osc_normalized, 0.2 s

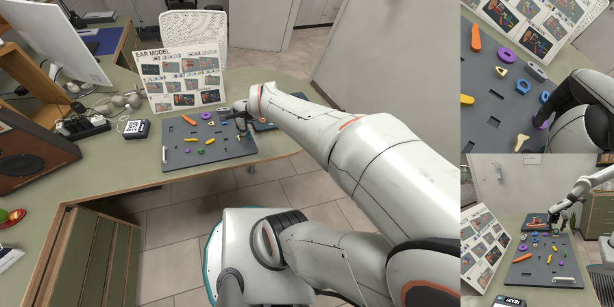R 488 112 85, 1 -1 -100, 98 21 1, 24, tips 21 35 177, 21 98 179, 9 62 105, -14 57 93, -30 55 84. Camera 11 157 602, 56 0 -83, 0 -100 0

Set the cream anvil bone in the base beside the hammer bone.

[-0.014, 0.014, -0.047, -0.006, 0.003, 0.019, 0.65, 0.000, 0.000, 0.000, 0.000, 0.000, 0.000, 0.000, 0.000, 0.000, 0.000, 0.000, 0.000, 0.000, 0.000, 0.000]
